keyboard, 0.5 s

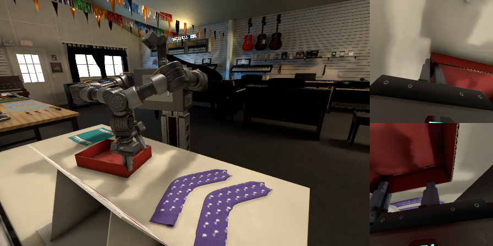R -215 375 792, 44 88 -17, 35 1 94, 0. L -256 412 661, 0 100 -1, -94 0 34, 9. Base. Camera 1254, -1 30 95, 100 2 0

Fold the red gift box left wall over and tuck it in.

R> f6 L> x1
